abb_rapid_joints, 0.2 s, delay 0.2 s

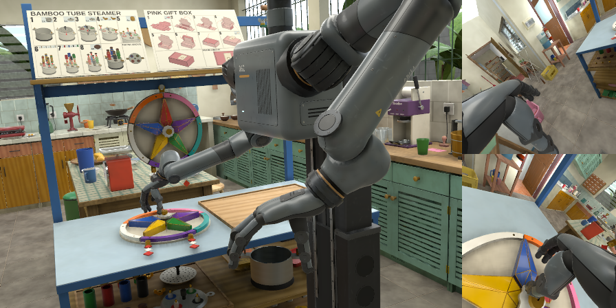R joints -32 33 15 93 10 -45 56, 283 -646 893, 0 0 -100, 51 -86 0, 50, tips 19 14 124, 27 80 124, 6 80 124, -13 40 67. L joints 49 134 -97 134 -159 -17 -123, 300 368 1082, 18 -10 -98, -86 47 -20, 96, tips 17 13 122, 29 -106 123, 6 -107 125, -18 -107 121. Torso joints 852. Base. Camera 603 953 1381, -38 -91 -18, -92 39 -7
T_ROB_R: MoveAbsJ [-32.1,33.3,15.0,93.1,9.6,-45.2,55.7], vmax, fine, tool0;
T_ROB_R: g_MoveTo 49.7;
T_ROB_R: Set_thumb [18.6,13.6,123.6];
T_ROB_R: Set_index [26.6,79.7,124.1];
T_ROB_R: Set_middle [5.6,79.9,124.1];
T_ROB_R: Set_ring [-13.1,40.4,66.6];
T_ROB_L: MoveAbsJ [48.6,134.4,-97.4,134.1,-159.3,-17.4,-123.4], vmax, fine, tool0;
T_ROB_L: g_MoveTo 96.0;
T_ROB_L: Set_thumb [16.9,12.6,122.0];
T_ROB_L: Set_index [29.1,-106.0,123.5];
T_ROB_L: Set_middle [5.6,-106.9,124.6];
T_ROB_L: Set_ring [-18.0,-107.0,121.0];
Set_torso [852.4];
Set_base [0.0,0.0,0.0];

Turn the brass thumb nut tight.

T_ROB_R: MoveAbsJ [-33.1,35.0,16.2,91.2,12.6,-43.1,54.0], vmax, fine, tool0;
T_ROB_R: g_MoveTo 47.0;
T_ROB_R: Set_thumb [16.2,15.2,123.5];
T_ROB_R: Set_index [26.5,80.4,124.1];
T_ROB_R: Set_middle [5.6,79.7,124.0];
T_ROB_R: Set_ring [-13.2,40.5,66.6];
T_ROB_L: MoveAbsJ [48.6,134.4,-97.5,134.0,-159.3,-17.5,-123.4], vmax, fine, tool0;
